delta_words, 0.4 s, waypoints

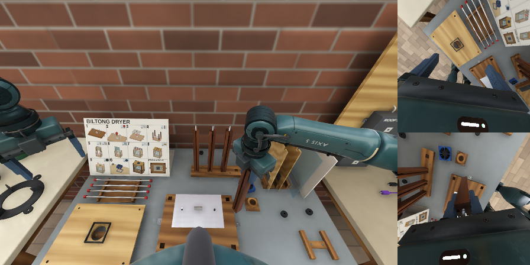R 153 414 289, 9 99 5, 50 0 -87, 26. L -388 339 276, 0 100 0, 77 0 63, 110. Base. Head 0 40. Camera 711, 0 64 77, 100 0 0

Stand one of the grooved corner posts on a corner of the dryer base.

R left 20 down 2 near 98 cw 25 close 13 L right 0 B500500500 E500500
